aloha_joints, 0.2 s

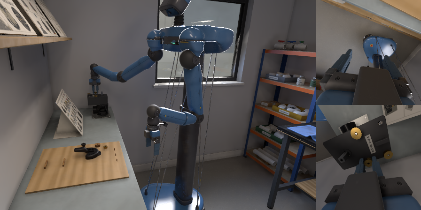R joints 55 50 55 0 -105 -127, 431 -725 1068, 0 0 -100, 95 -32 0, 24. L joints 5 -20 131 0 -111 -5, 300 234 954, 0 0 -100, 0 -100 0, 94. Torso joints 789. Base. Camera 758 1171 1541, -44 -85 -30, -89 45 4
[0.082, -0.353, 2.285, -0.001, -1.930, -0.079, 1.00, 0.968, 0.871, 0.954, 0.000, -1.826, -2.215, 0.25, 0.789, 0.000, 0.000, 0.000]

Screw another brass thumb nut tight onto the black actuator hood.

[0.081, -0.353, 2.286, -0.001, -1.930, -0.079, 1.00, 0.967, 0.870, 0.940, -0.001, -1.810, -2.214, 0.00, 0.789, 0.000, 0.000, 0.000]
